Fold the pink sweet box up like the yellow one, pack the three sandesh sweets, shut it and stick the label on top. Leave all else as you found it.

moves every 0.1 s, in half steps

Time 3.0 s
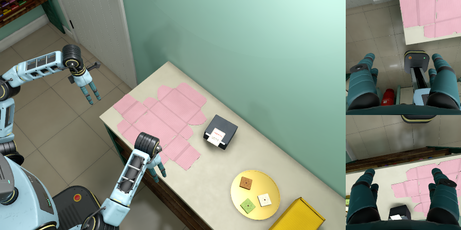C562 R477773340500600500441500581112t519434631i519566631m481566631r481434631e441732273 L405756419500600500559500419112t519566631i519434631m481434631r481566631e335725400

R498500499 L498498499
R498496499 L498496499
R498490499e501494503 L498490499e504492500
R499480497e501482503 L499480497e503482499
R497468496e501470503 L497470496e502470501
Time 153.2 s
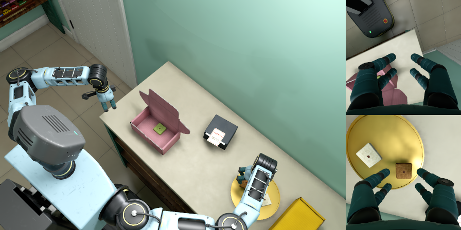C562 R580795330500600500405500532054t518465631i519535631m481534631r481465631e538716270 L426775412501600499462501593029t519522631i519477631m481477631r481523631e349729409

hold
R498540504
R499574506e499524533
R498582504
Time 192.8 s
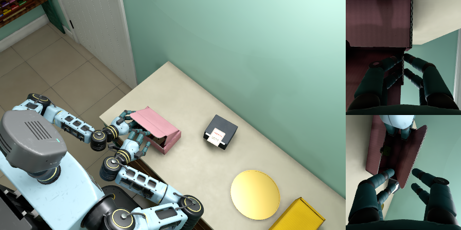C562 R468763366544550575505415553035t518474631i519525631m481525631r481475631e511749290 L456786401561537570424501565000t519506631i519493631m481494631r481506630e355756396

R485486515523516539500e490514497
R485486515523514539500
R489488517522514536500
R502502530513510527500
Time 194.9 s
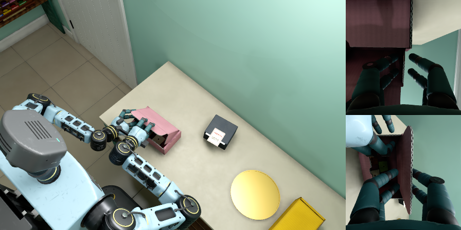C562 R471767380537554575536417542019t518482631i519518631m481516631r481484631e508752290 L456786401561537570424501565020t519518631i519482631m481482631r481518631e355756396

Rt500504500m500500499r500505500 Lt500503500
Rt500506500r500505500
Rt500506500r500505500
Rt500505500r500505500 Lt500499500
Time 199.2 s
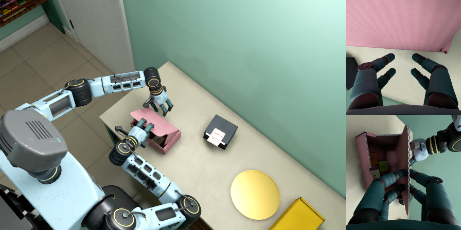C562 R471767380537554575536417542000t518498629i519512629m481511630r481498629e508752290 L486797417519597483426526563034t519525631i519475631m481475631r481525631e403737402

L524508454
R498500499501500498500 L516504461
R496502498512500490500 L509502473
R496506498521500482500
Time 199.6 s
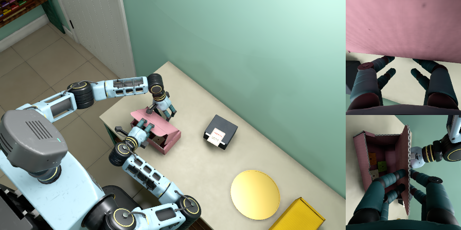C562 R472767380537553576535416541000t518499628i519512629m481511630r481498629e508752290 L490798410519597483426525563034t519525631i519475631m481475631r481525631e405738400

R496508495529500474500
R496510495533500472500
R496512495534500470500t500508496i500479490
R496514495534500470500e496508491
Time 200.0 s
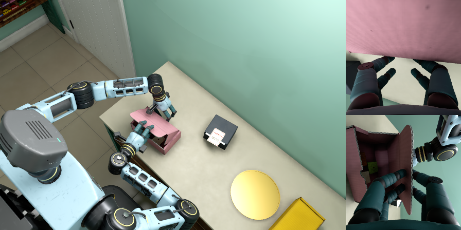C562 R471769380545529584520404522000t518499628i519513630m481512630r481498629e507755287 L490798410519597483426525563034t519525631i519475631m481475631r481525631e406738400

R497516496534500470500
R500516500534498470500
R501516503534498470500t500506497i500477488m500479489r500519488
R503516506532500469500
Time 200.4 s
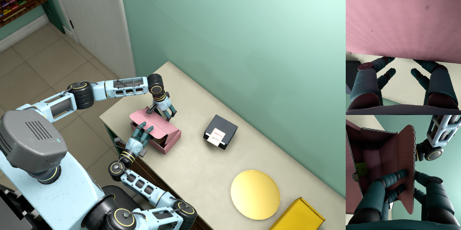C562 R471770379547507588506400505000t518500628i519514631m481512630r481498629e506756286 L490798410519597484426525563034t519525631i519475631m481475631r481525631e406738400

R506518510532500469500i500477488
R508520511532500469500r500519489e485508519
R509524514528500472500i500476487 L497500496i500499500
R511530514524500476500
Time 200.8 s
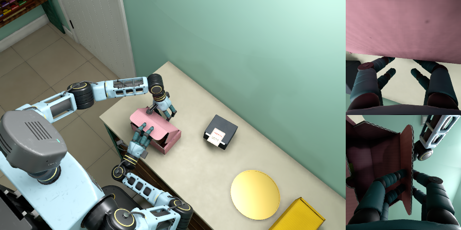C562 R472773381546479586487402483000t518500628i519513630m481512630r481498629e503758288 L490798410519597484426525562034t519525631i519476631m481475631r481525631e406738400

R511538514515500485500
R511542513i500478489 Lt500499500
R509532509i500480490
Rt500510495i500482491 Li500498501
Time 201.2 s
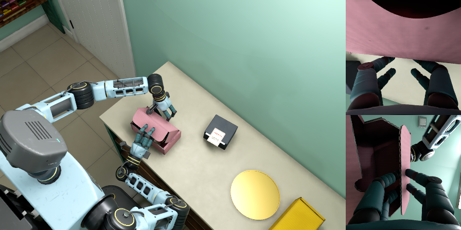C562 R473779382545472585482404478000t518496630i519510629m481512630r481498629e500760290 L490798410519597484426525563034t518525631i519475631m481475631r481525631e406738400

hold
Rt501512493i500484492
hold
R502504501t500509496i500488495m500484493r500514492
R499506497495500504500t500503499i500496499m500494498r500505498
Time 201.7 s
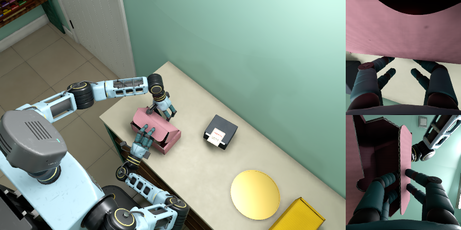C562 R473779382545472585481404478000t518496630i519510629m481513630r481498630e500760290 L490798410519597483426526563034t518525631i519475631m481475631r481525631e406738400

R496508495494502508500t500499500i500501500m500501500r500499500
R493508492493502510500t500497500i500503500m500503500r500497500 Li500498500
R493506492493502510500t500495500i500504500m500504500r500495500
R495506493491502509500t500481500i500517500m500515500r500479500
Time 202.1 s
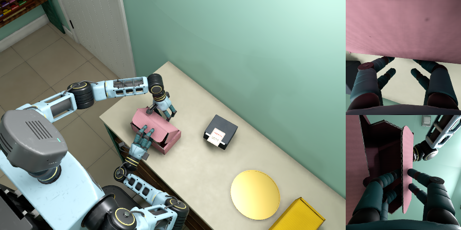C562 R472781381547478586486403482010t518491630i519517630m481520630r481494630e499761289 L490798410519597483426526563034t518525631i519475631m481475631r481525631e406738400

R497508496491504509500i500519501m500517500r500480501
R499510497491504509500t500488500i500519500m500516500
R500510500491504509500i500513500m500510500 Li500499500
R500508500491504509500m500505500r500497500
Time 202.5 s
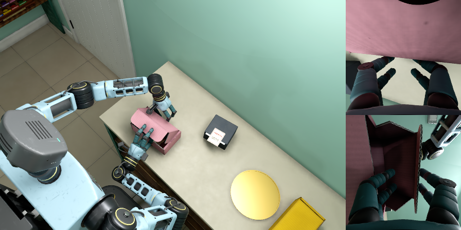C562 R472782381550485586491401488047t518476631i519538630m481539631r481478631e499761288 L490798410519597483426526563034t518525631i519475631m481475631r481525631e406738400

R498510499489504508500m500501500
R497510496481506515500i500499500m500498500r500496500e502498501
R496510495473508522500i500496501m500495501r500496501
R494510495467510528500i500494501m500492500r500495501
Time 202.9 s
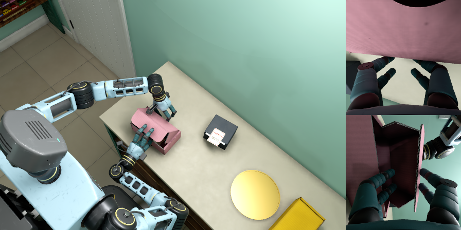C562 R472784380553497585498400498048t518476631i519540630m481541631r481477631e499761288 L490798410519597483426526563034t518525631i519475631m481475631r481525631e406738400

R494510495464510531500i500493501m500491500r500496501
R496508495462510530500i500493501m500489500
R496506495460508529500i500493500m500489500r500499500
R497506496460508529500i500494500m500488500r500501500e499498511 Lt501500500
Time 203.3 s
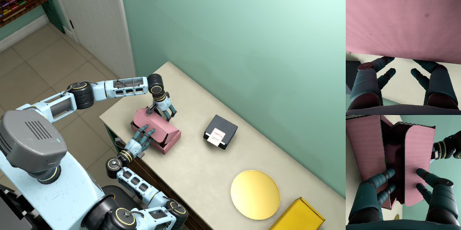C562 R471786379556524579515403519042t518476631i519534631m481537631r481474631e498762287 L490798410519597483426526563034t518525631i519475631m481475631r481525631e406738400

R496506498460508529500i500495500m500489500
R498508499460508529500m500488500
R499508502461508527500m500487499 L498494499502500501500t500501499
R500506500472504519500i500496500 L491468500510496512500
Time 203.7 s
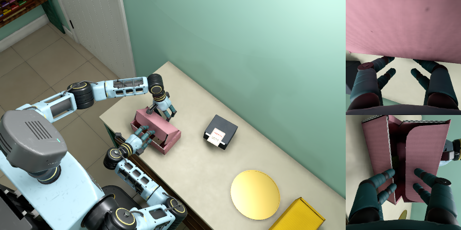C562 R470788379553553566533415541038t518476631i519529631m481527631r481476631e497762290 L490798410519597484426525563034t519525631i519475631m481475631r481525631e406738400

Ri500495500 L483440498518494521500
Ri500495500m500501500 L470422484521496524500e504460518
Rm500501501 L458422469519498524500i500501499m500501499r500499500
Ri500498500m500500501 L450426454514500521500t500497500i500507498m500507498r500494499
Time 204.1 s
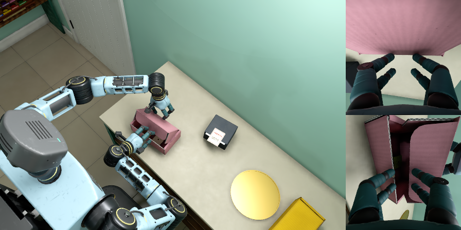C562 R470788379551557565535418544033t518476631i519524631m481526631r481476631e496762290 L485786408506600496423507563035t519525630i519475631m481476631r481525631e405733403

R500502500499502502500 L451434447511500517500t500494499i500512497m500511497r500489497
R499508497496502503500 L461460453t500493499i500512497m500511497r500488497
R496514495495502504500 L470490462t500502501i500495501m500494501r500505501
R495518493493500505500i500502501m500502500 L478514473i500489503
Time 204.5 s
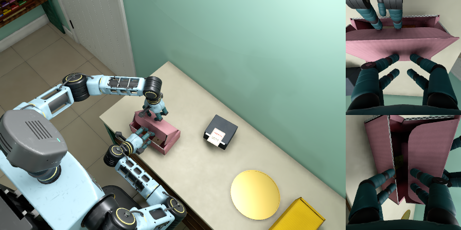C562 R470789378551558563537419545030t518476631i519521630m481523631r481476631e496762290 L479779401501600501422500563020t518520630i519484628m481484629r481516629e402732405

R493518492493500505500i500504501 L481522476499500502500t500505501i500487503
R497512494i500505501 L487520482t500504501i500487503m500496501
Ri500506501m500504501 Li500487503
Ri500507501m500505501 Li500488503
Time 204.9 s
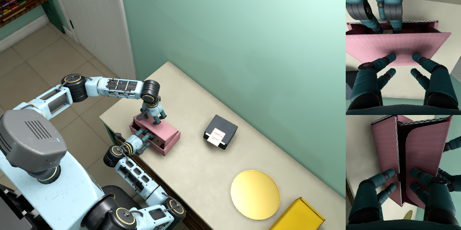C562 R469792377550561561539421548029t518476631i519521630m481522631r481475631e496763290 L477781398500600500422500563033t518526631i519477630m481475631r481525631e401733405

Ri500508501 Li500489502
Ri500508501m500505501 Lt500499500i500489502
Ri500508501m500505501 Li500489502
Ri500508501m500505500
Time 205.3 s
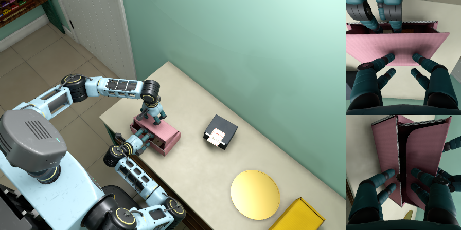C562 R469792377550562561539421548031t518476631i519523631m481524631r481475631e496763290 L477781398500600500422500563034t518526631i519475631m481475631r481525631e401733405

Ri500508501m500505500
Li500491502
hold
Ri500508501m500504501
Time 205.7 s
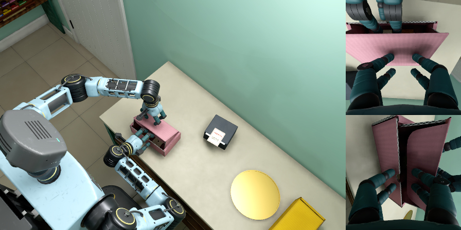C562 R469792377550562561539421548033t518476631i519524631m481525631r481475631e496763290 L477781398500600500422500563035t518525631i519474631m481475631r481525631e401733405

R501500494500498500500 L499512493500498500500i500492502
R498502481500494500500 L498522483500494500500
R496502469i500507502e518496478 L495530479
R494496459m500503501e517496475 L493536478i500494501
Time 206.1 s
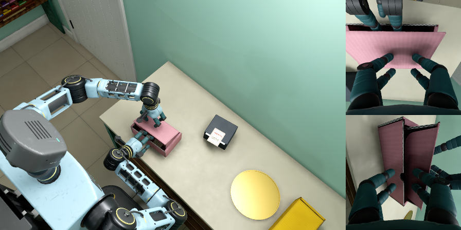C562 R468793374548562562537421549034t518476631i519526631m481526631r481475631e497763287 L476784396501600500420501561036t518525631i519472632m481475631r481525631e400735405

R493490453e515498476 L493538483
R492488451 L491538486i500495501
R492490460m500501501 L494534490i500496501
R496494473500500500500i500498500m500498500 L497526494i500498501
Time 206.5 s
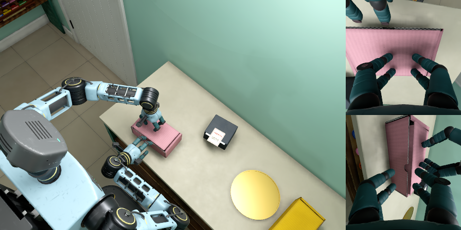C562 R467791366548562563537421549039t518476631i519531633m481528632r481475631e499763283 L475789395500600500420500561038t518525631i519471632m481475631r481525631e399737404

R497496489i500495499 L497520496i500499500
Ri500494499m500497499 L499518497i500499500
Ri500496499 L498514499i500501500
hold
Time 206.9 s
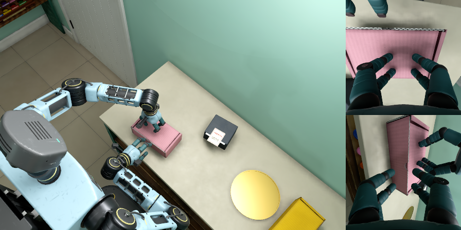C562 R467790365547562563537421549034t518476631i519526632m481525631r481475631e499763282 L475791394501600500420500561038t518525631i519471632m481475631r481525631e399738404

Li500502500
Li500503500
Lr500500501
Li500504499
Li500505499m500499501
Li500505499
Li500502500
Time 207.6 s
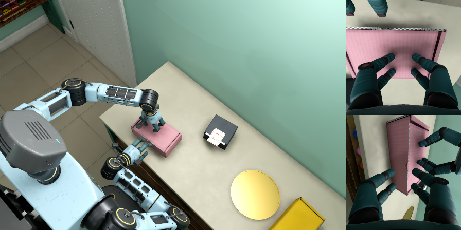C562 R467791365548562563537421549034t518476631i519525631m481525631r481475631e499763282 L475791394501600501420500561033t518525631i519476631m481475631r481525631e399738404

Li500499500
Li500499500r500501501
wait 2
R533498475508502493500t500504501i500495500m500495500r500504500 L491482509493500496500t500495500i500505500m500505500r500495500
R570496448516502486500 L484456519488500489500
R597494426524504481500t500501500i500497500m500498500e565450396 L484446526482500479500t500494500i500505500m500505500r500495500
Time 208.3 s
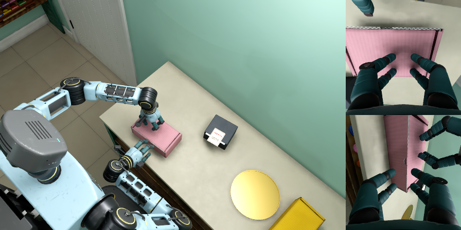C562 R472790362550558565535418546028t518478631i519522631m481522631r481478631e502761277 L474788396503600498421504561027t518521631i519478631m481478631r481522631e397738405

R604490421526504480500t500507498i500489497m500490497r500511497e561438392 L487454525478500473500t500494500i500505500m500505500r500495500
R608490430526506480500t500501500i500499500m500499500r500501500e552432399 L490470524475500469500t500494500i500505500m500505500r500495500
R613492446524506479500e541432413 L492480525475500467500t500494500i500505500m500505500r500495500
R616494481521506482500 L493484526475500467500t500494500i500505500m500505500r500495500
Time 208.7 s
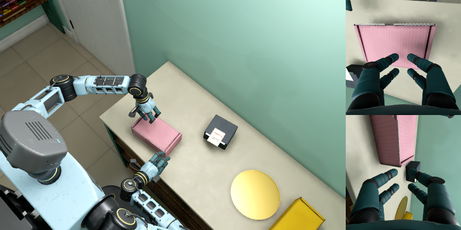C562 R491789350557541571526409531021t518481631i519518631m481518630r481482631e512750259 L473782400520597484423526559014t518514631i519484631m481484631r481516631e386739409

R615496517517504484500 L493486526475500467500i500505500m500505500r500495500
R608496552514504487500 L493486526475500467500i500505500m500505500r500495500
R600498572510502489500 L493486526475502467500t500495498i500506498m500506498r500494498
R600498577508502493500e514492539 L494486524475502467500t501500500i500502500m500502500r500498500
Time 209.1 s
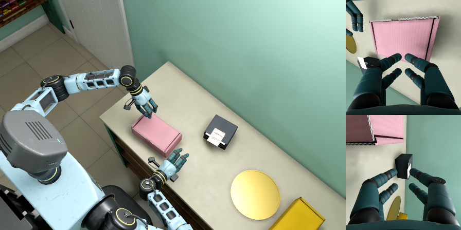C562 R510788356562529573519404522024t518480631i519520631m481520631r481480631e515744257 L473779404539587470431549553003t518509631i519490631m481490631r481510631e376741409

R604498569506502497500e516486535 L494486524476500467500t500501500
R613498534504502497500e518474509 L494490515482500477500
R610496501e515466483
R580498485
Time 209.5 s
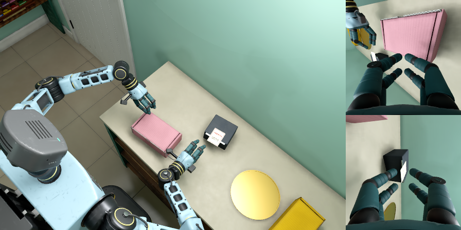C562 R529788365563526573517403520024t518480631i519520631m481520631r481480631e518741259 L472777407551577461439564547004t518510631i519490631m481490631r481510631e371744408

R540498487
hold
hold
hold
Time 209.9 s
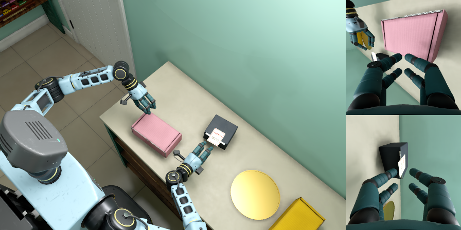C562 R535788363563526573517403520024t518480631i519520631m481520631r481480631e519739257 L472777407551577460439564547004t518510631i519490631m481490631r481510631e371744408

hold
R517514520
R532528539
R537530546
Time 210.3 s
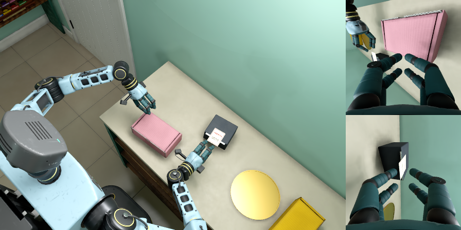C562 R536789365563526573517403520024t518480631i519520631m481520631r481480631e519740260 L472777407551577461439564547004t518510631i519490631m481490631r481510631e371744408

R532522539
R525514531
R521510524
R512506515
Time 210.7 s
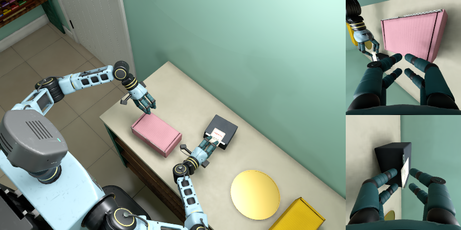C562 R542793372563526573517403520024t518480631i519520631m481520631r481480631e518743265 L472777407551577460439564547004t518510631i519490631m481490631r481510631e371744408

R505502507
hold
hold
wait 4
R497498496
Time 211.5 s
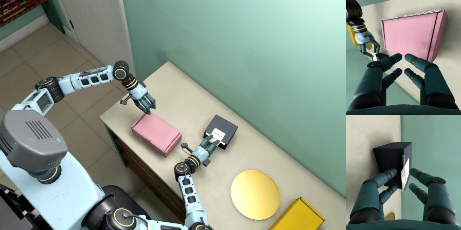C562 R543794373563526573517403520024t518480631i519520631m481520631r481480631e518743266 L472777407551577460439564547004t518510631i519490631m481490631r481510631e371744408

hold
hold
hold
Rt500506500i500495500m500495500r500505500
hold
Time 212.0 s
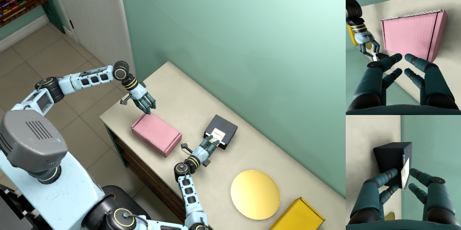C562 R543794373563526573517403520019t518483631i519518631m481518631r481482631e518743266 L472777407551577460439564547004t518510631i519490631m481490631r481510631e371744408

Rt500506500i500495500r500505500
Rt500506500i500495500m500495500r500505500
Rt500506500i500495500m500495500r500505500
Rt500506500i500495500r500505500
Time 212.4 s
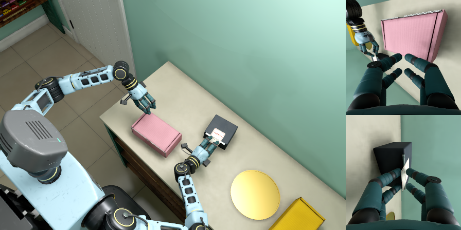C562 R543794373563526573517403520006t518490631i519512631m481512631r481488631e518743266 L472777407551577460439564547004t518510631i519490631m481490631r481510631e371744408

Rt500506500i500495500m500495500r500505500
Ri500495500m500495500r500505500
Ri500495500m500495500r500505500
Ri500499500m500495500r500504500
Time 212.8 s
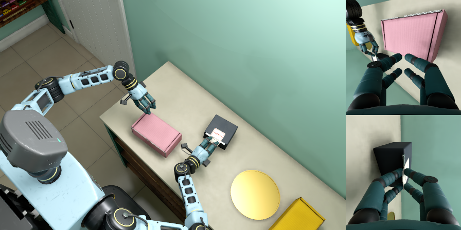C562 R543794373563526573517403520000t518494632i519508632m481508631r481493631e518743266 L472777407551577460439564547004t518510631i519490631m481490631r481510631e371744408

Rt500504498i500495498m500497498r500503498
Rt500507497i500493496m500495497r500506497
Ri500492496
Rt500505498r500505498
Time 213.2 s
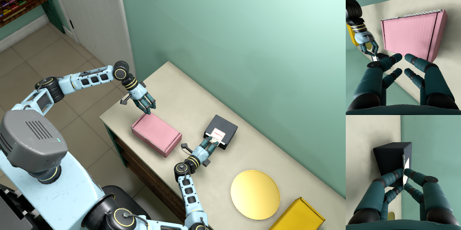C562 R543794373563526573517403520000t518495631i519508631m481508631r481495631e518743266 L472777407551577460439564547004t518510631i519490631m481490631r481510631e371744408

Rm500494497r500504498
R498498499i500493497
R496498498
R489496490
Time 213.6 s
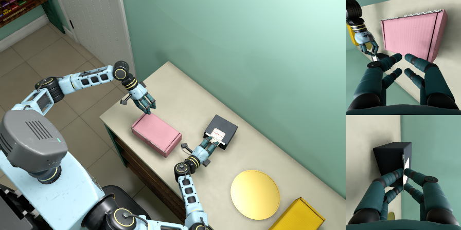C562 R543794373563526573517403520000t518495631i519508631m481508631r481494631e518743266 L472777407551577460439564547004t518510631i519490631m481490631r481510631e371744408

R482494479e504492488
R473492470e503490481
R468484466e503488477
R455468461e503484468
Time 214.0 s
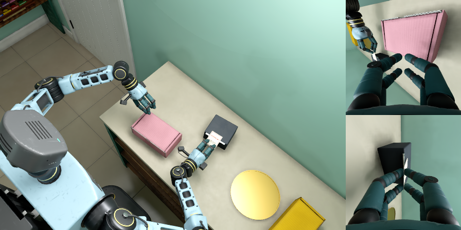C562 R539792368563526573517403520000t518495631i519508631m481508630r481494630e518741263 L472777407551577460439564547004t518510631i519490631m481490631r481510631e371744408

R438452454499500502500e504480462
R414444462495502504500e503484472
R397448476491506509500e500498496
R386458493487508511500e495518527
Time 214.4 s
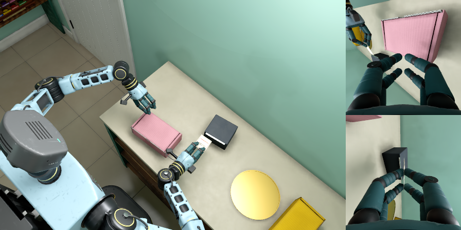C562 R524783362563531571521405523000t518495631i519508631m481508630r481494630e519739258 L472777407551577460439564547004t518510631i519490631m481490631r481510631e371744408

R382468506485508515500e492532550
R378476518483508516500e486544571
R379480525484508514500e475552588
R382486536486506513500e464556601
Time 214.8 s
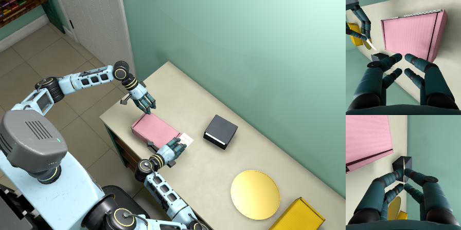C562 R504780365564543564530410530000t518495631i519508631m481508630r481494630e516745268 L472777407551577460439564547004t518510631i519490631m481490631r481510631e371744408

R385492544487504511500e454554607
R390498556490504511500e446550609
R395504563491502509500e435542608
R401516568494500508500e430534601
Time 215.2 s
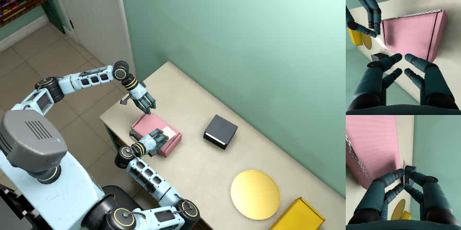C562 R485780375562550560536414535000t518495631i519508631m481508630r481494630e507754287 L472777407551577460439564547004t518510631i519490631m481490631r481510631e371744408

R408522565495500506500e431526586
R436518546
hold
hold
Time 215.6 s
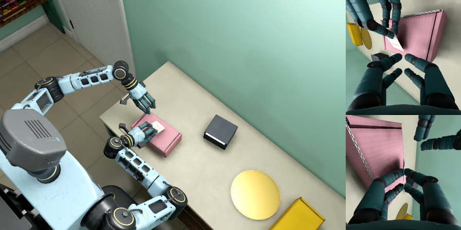C562 R475783383562553559538415537000t518495631i519508631m481508630r481494630e497758299 L472777407551577460440564547004t518510631i519490631m481490631r481510631e371743408

L502498496
R502500496
hold
hold
hold
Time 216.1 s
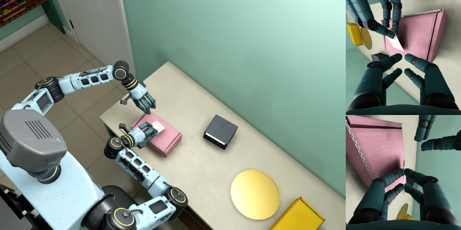C562 R475783383561553559538415537000t518495631i519508631m481508630r481494630e498758298 L472777407551577460439564547004t518510631i519490631m481490631r481510631e371743408

hold
R502500496
hold
hold
hold
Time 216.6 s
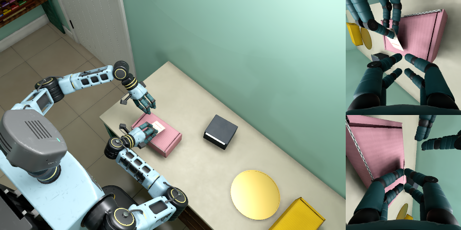C562 R475783383561553559538415537000t518495631i519508631m481508630r481494630e498758298 L472777407551577460439564547004t518510631i519490631m481490631r481510631e371743408

R499504497 L509502487504500497500
R499508497 L519506476507500495500
R497510496 L528508467508500493500
R497510496 L531508466511500492500
